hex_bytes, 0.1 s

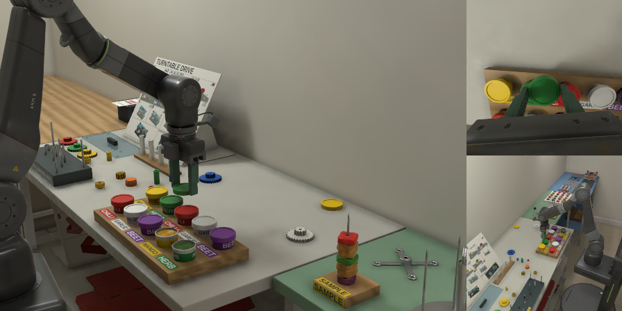R -127 535 1416, -1 100 0, 67 1 -74, 56. Base. Camera 629, -1 31 95, 100 2 0

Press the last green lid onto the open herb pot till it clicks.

7628E98037FC8038DA96D800800800
